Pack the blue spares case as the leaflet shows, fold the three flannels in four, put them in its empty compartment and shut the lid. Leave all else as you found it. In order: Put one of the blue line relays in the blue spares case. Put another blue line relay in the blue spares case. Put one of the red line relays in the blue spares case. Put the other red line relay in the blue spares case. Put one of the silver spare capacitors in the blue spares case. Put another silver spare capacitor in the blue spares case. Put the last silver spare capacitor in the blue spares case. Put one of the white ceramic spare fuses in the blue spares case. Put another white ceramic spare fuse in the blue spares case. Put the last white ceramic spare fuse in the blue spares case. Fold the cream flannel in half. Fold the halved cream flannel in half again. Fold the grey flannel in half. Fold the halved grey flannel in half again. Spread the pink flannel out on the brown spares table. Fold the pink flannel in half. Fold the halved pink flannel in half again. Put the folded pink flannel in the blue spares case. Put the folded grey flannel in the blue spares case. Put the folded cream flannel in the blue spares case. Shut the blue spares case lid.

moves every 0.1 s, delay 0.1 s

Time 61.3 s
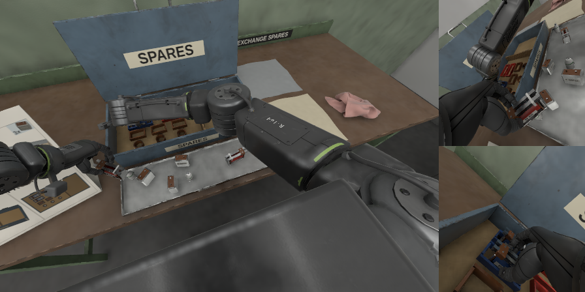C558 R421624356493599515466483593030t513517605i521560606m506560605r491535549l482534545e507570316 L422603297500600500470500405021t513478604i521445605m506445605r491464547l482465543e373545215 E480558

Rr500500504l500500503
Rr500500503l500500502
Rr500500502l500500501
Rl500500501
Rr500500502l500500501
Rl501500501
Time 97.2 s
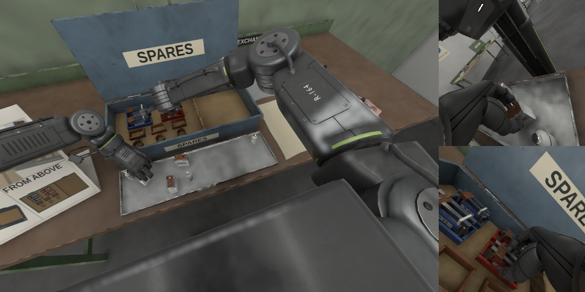C558 R452622366499599513469487594028t513517605i520557606m505557606r492536547l482535542e529550329 L439624299505600497412506548022t513480605i520445606m505444606r492467555l482467550e382557255 E480558

Rt500502500i500503500r500499503l500499503 Lt502481494i499508497m500507496r500500497l500500498
Rt500503500i500502500 Lt502478493i498510497m500509496
Rt500503500i500501499r500498506l501498505 Ll501500498
Ri500499499r500499503l500499502 Lm499509497r500500498l501499498
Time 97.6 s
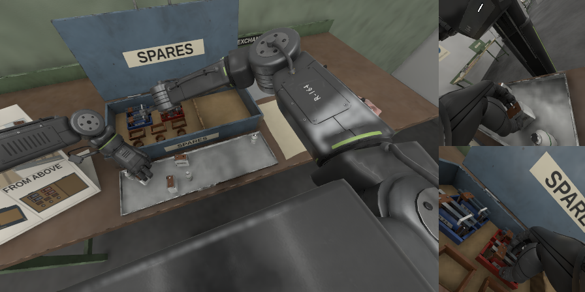C558 R452622366499599513469487594029t513517605i520560606m505559606r492535549l482534544e529550329 L439624299505600497412506548020t513478604i520445605m506445605r492467553l482467548e382557255 E480558

Rl501498503 Lr500500498
Rr500500502 Li499511497r500500498l500500498
hold
Rl500500501 Lr500500498l500500498
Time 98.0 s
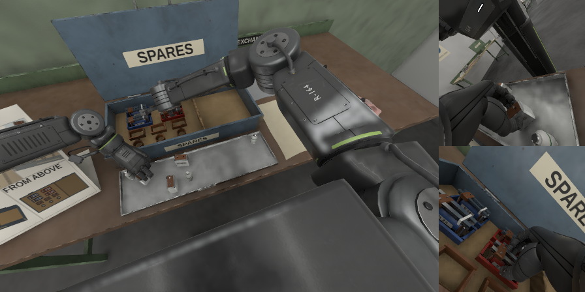C558 R452622366499599513469487594027t513519605i520559605m505559606r492534553l482532548e529550329 L439624299505600497412506548020t513478604i520445605m505445605r492467551l482466546e382557255 E480558

R501498499r500500502 L501498499
R502493499 L501495499
R502487499l500501501 L501491499r500499498l500499499
R502478500 L501486499
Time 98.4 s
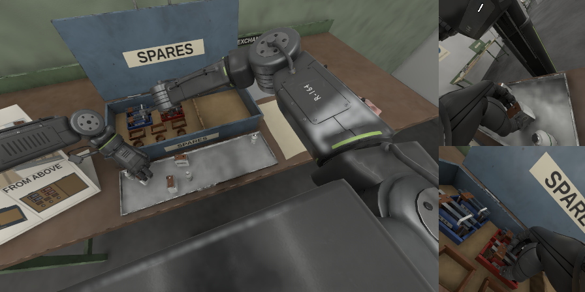C558 R452621366499599513469487594027t513519605i520559605m505559606r492534555l482532549e530549329 L439624299505600497412506548020t513478604i520445605m505445605r492467549l482466544e382556255 E480558

R502471499 L501481499
R505466497 L501477499
R510466493499500501500e513477501 L501474499
R518471487499501501500e520480502 L501473500r500499500l500499499
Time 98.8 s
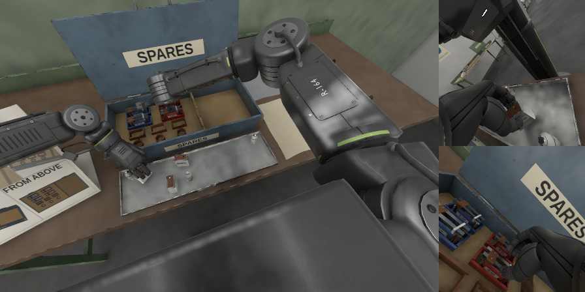C558 R453612366499599513469487594027t513519605i520559605m505559606r492534555l482533550e533544329 L439618299505600498412506548020t513478604i520445605m505445605r492466548l482465543e381554254 E480558

R525477481498502501500e525481502 L502473500
R529482478498502501500e528485502 L502473499e501482499
R530485477498502501500 L502474499e501478501
R528488479499502501500 L501476499r499499499
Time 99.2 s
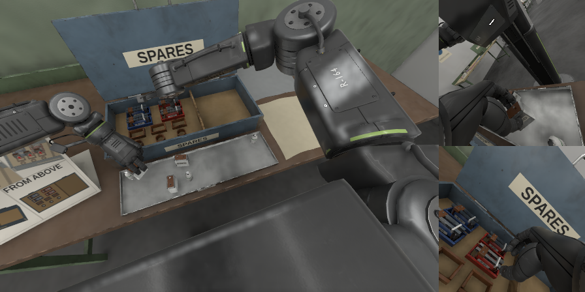C558 R460604360497599512471488595027t513519605i520559605m505559606r492534555l482533550e541538330 L439609299505600498412506548020t513478604i520445605m505445605r492465548l482464543e381548253 E480558

R524490482499502501500 L501480499
R519493486 L501484499
R513494490499501500500 L500489499
R508496494 L500493500
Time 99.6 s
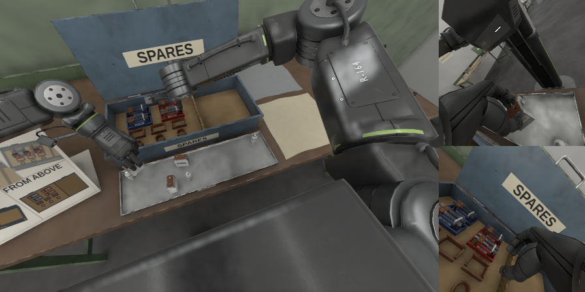C558 R466601355496599511472488595027t513519605i520559605m505559606r492534555l482533550e547536330 L439603299505600498412506548020t513478604i520445605m505445605r491464547l482464542e380545253 E480558

hold
R502499498
hold
hold
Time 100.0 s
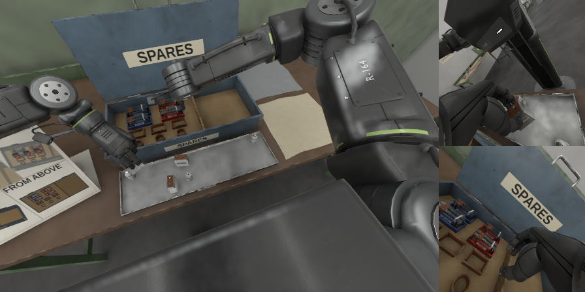C558 R468601354497599510473489596027t513519605i520559605m505559606r492534555l482533550e549535329 L439602300505600497412506548020t513478604i520445605m505445605r491464547l482464542e380545253 E480558

R502500498t500497500i500503500m500504500 L500499500500497500500
R502500497t500494500i500507500m500507500 L500498501500494500500
R504499496499501500500i500506500 L498497503500489500500
R505499494 L497496504500485500500
R506498493e501495499 L495495505500481500500
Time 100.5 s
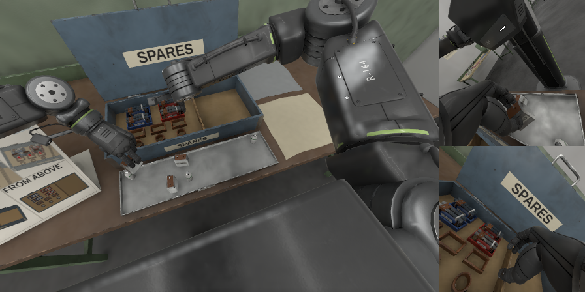C558 R469601353497599510473490596038t513514605i520565605m505565606r492534555l482533550e549535329 L439601300505600498409506541020t513478604i520445605m505445605r491464547l482464542e380545252 E480558

R506499492500501500500e500492498 L495494506500479500500
R506498492e499489497 L495494507500477500500e493496485
R506498492500501500500e500489497 L495494508501477499500e494496486
R507498493e501492498 L495494508501477499500
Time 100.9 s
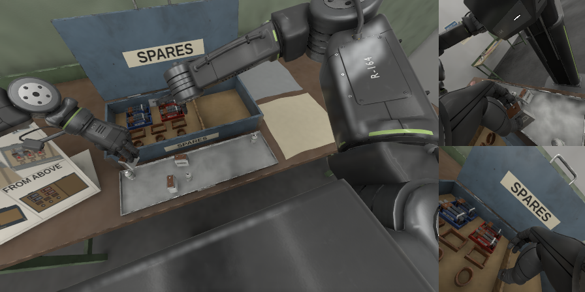C558 R471600351497599510474490596039t513514605i520565605m505566606r492534555l482533550e550532329 L437599303506600499401506515020t513478604i520445605m505445605r491464547l482464542e377544246 E480558

R507499492e502495499 L495493508500477500500
R507499492499501500500 L494493508500477500500
R507499492 L494493509500477500500
R507499492e503497499 L494494509501477500500
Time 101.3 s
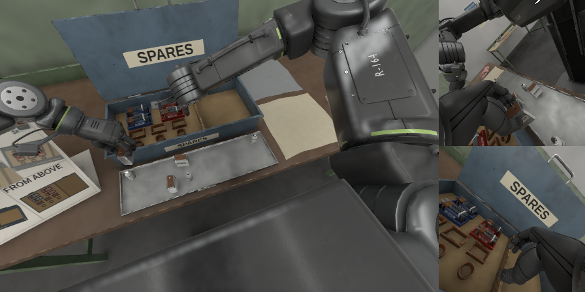C558 R473600349497600509475490596039t513514605i520565605m505566606r492534555l482533550e551530328 L435598306506600500401506492020t513478604i520445605m505445605r491464547l482464542e376543242 E480558

R507498493500501500500e502494498 L494495510501477500500t501481494
R507498492e500490497 L494496510500477499500
R507498492500501500500e499488496 L495496510500477499500
R507499492 L495496510500477499500
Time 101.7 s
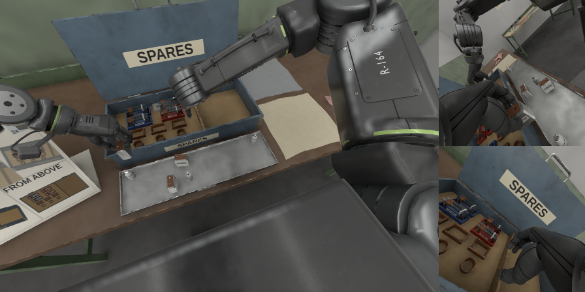C558 R475600346497600509476490597039t513514605i520565605m505566606r492534555l482533550e551528328 L433597309506600502406507466020t512478604i520446605m505445605r491464547l482464542e375542238 E480558

R507499492 L496497510501477500500
R507498492499501500500 L496498510501477500500
R507498492 L496499510501477500500e501489497
R507499492 L496499510501477500500e501489498
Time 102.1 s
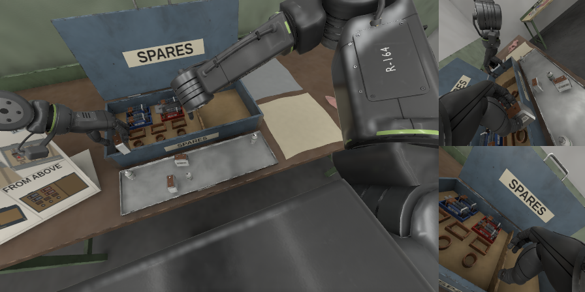C558 R477599344497600508477491597039t513514605i520565605m505566606r492534555l482533550e552526327 L430596313506600504420507440020t512478604i520446605m505445605r491464547l482464542e375539235 E480558

R507499492500501500500 L496500511501477500500e502488501
R507499492e500495498 L496500512501477500500
R507499492500501500500e499492497 L496501513501477500500
R507499492e498489496 L495501513501477500500e502498506
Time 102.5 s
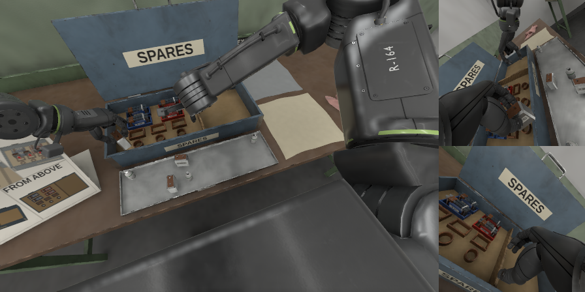C558 R479599341497600509478491597039t513513605i520565605m505566606r492534555l482533550e553524326 L429596318505600507438508422020t512478604i520446605m505445605r491464547l482464542e375536235 E480558

R506498492499501500500e498489496 L495501513501477500500e502501507
R507498492 L495500514501476499500
R507498493 L495500514501476500500
R507499493500501499500 L496501513501477500500
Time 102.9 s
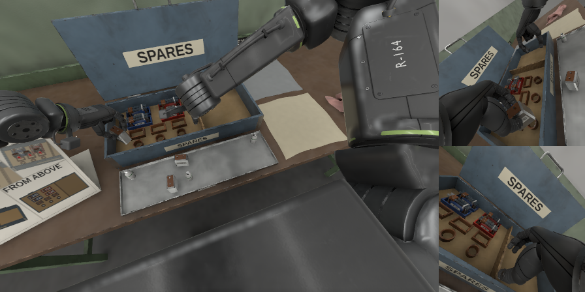C558 R480599339497600508479492597039t513513605i520565605m505566606r492534555l482533550e553522326 L427597322503600508458509410020t512478604i520446605m505445605r491464547l482464542e376536237 E480558

R507499493 L497501513501477500500
R507499492500501500500 L497501512501477499500
R506498491499501500500 L497502511501476499500
R506498492e501495498 L497503513502476500500
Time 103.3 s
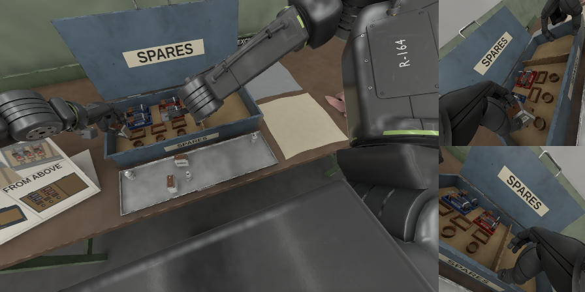C558 R482599337498600508479492598039t513513605i520565605m505566606r492534555l482533550e554521325 L425598326501600509483509402020t512478604i520446605m505445605r491464547l482464542e377537240 E480558

R507498492e499491496 L497506515501476500500
R507499492500501500500e499489496 L496513522501477500500
R507499492e498489495 L495521527501478500500
R506499493e498491496 L496524528501480500500
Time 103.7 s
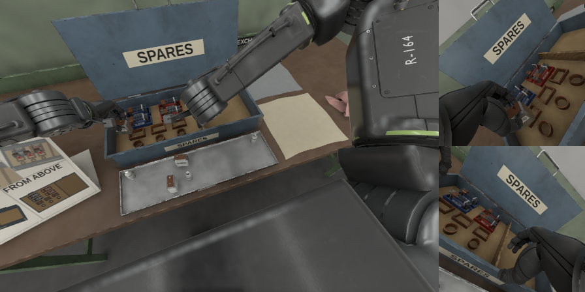C558 R484598335498600507480492598039t513513605i520565605m505566606r492534555l482533550e554519324 L424601332499599510510510401020t512478604i520446605m505445605r491464547l482464542e379538247 E480558

R505499494e500495498 L497523525501482501500
R504499495 L499518518500486501500
R504499496500501500500 L499514512500489501500t503480494i498511496
L500508507
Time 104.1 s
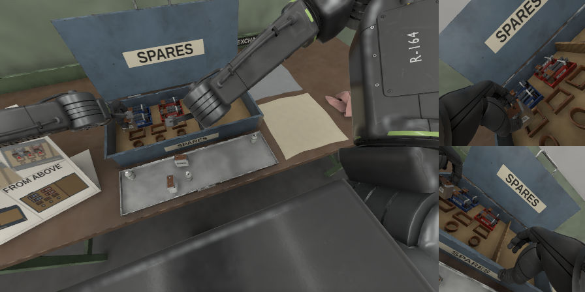C558 R486598332498600507481492598039t513513605i520565605m505566606r492534555l482533550e554517323 L422609340497599510530510405020t512478604i520446605m505445605r491464547l482464542e384543259 E480558

hold
hold
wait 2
L501501499
L501503499500499500500
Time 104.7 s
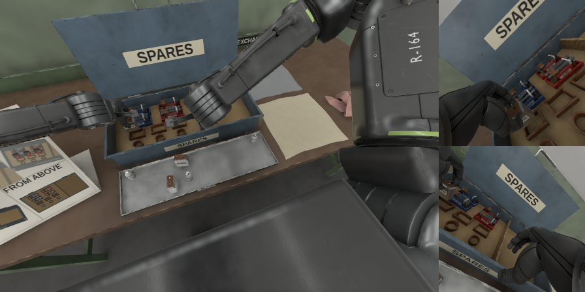C558 R486598332498600507482493598039t513513605i520565605m505566606r492534555l482533550e554517323 L422610342496599510532511406020t513478604i519446605m505445605r491464547l482464542e385544260 E480558

L500506500499499499500
L500508501
L500509501499499499500e504502506
L501509501
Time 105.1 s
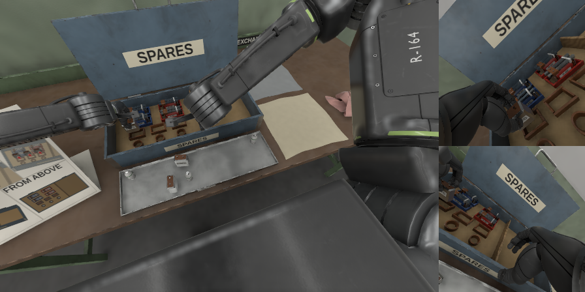C558 R486598332498600507482493598039t513513605i520565605m505566606r492534555l482533550e554517323 L422612342497600509533509406020t513478604i519446605m505445605r491464547l482464542e385545261 E480558

L501508500499499500500
L501506500
hold
hold
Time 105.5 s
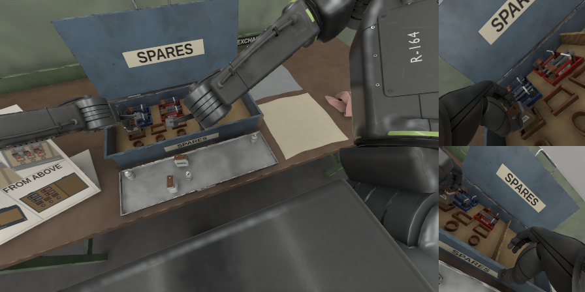C558 R486598332498600507482493598039t513513605i520565605m505566606r492534555l482533550e554517323 L422615342497600508534508406020t513478604i519446605m505445605r491464547l482464542e386545262 E480558

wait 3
L500500499
L500501499
L500502499
L501503499
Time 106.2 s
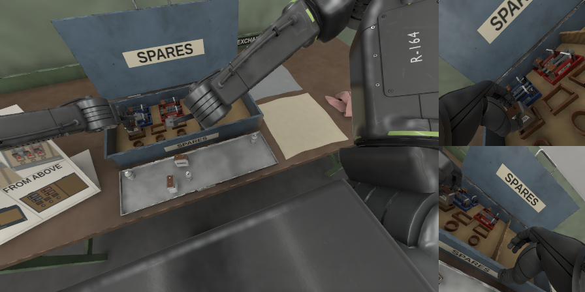C558 R486598332498600507482493598039t513513605i520565605m505566606r492534555l482533550e554517323 L422615342497600508534508406020t513478604i519446605m505445605r491464547l482464542e386546262 E480558

L501504499
L501505499
L501505499
L501505499
